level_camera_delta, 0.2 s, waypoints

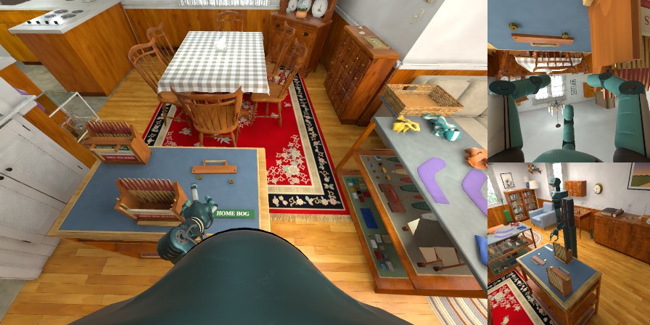R -184 615 290, -29 45 85, -86 -51 -3, 66, tips 0 -41 148, 36 21 148, -36 21 149. Base. Camera 1693, 0 81 59, 100 0 0

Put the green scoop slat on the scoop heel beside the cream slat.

R519509509496521522499t500500500i500500500m500500500 B500500500
